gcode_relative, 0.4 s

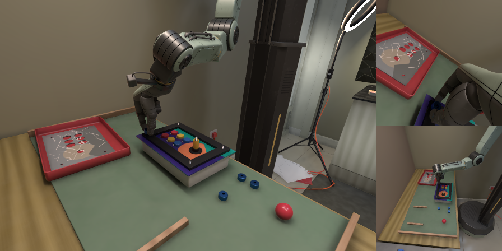R 480 269 895, 0 0 -100, 32 -95 0, 8, tips 20 37 148, 22 73 150, 8 54 76, -14 51 67. Base. Camera 525 861 1166, -26 -87 -41, -96 27 3

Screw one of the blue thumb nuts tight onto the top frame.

G91 G1 X0.5 Y0.0 Z-0.2 A-0.1 B0.1 C13.0 S10.4
M100 (thumb) 0.4 -4.4 0.7
M100 (index) -0.4 4.8 0.8
